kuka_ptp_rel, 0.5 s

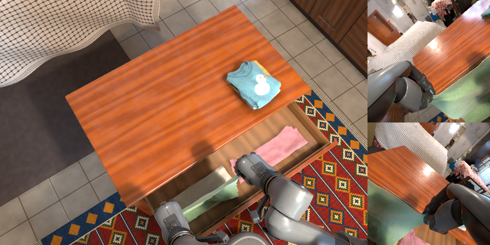R joints -9 14 -39 139 -20 -92 35, 410 -114 951, 5 -1 -100, 100 -2 5, 0, tips 17 47 121, 24 55 125, 6 53 124, -13 48 121. L joints -9 14 -37 139 -17 -90 32, 417 117 951, 5 0 -100, -100 2 -5, 0, tips 15 -48 120, 24 -54 124, 6 -56 125, -13 -49 121. Torso joints 694. Base. Camera 348 119 1834, 31 -18 -93, -53 -85 -1

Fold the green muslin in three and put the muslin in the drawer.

R: PTP_REL {A1 0.54, A2 0.55, A3 2.02, A4 -5.70, A5 0.63, A6 7.54, A7 1.29}
L: PTP_REL {A1 0.43, A2 0.58, A3 1.13, A4 -5.97, A5 -0.73, A6 8.16, A7 1.69}
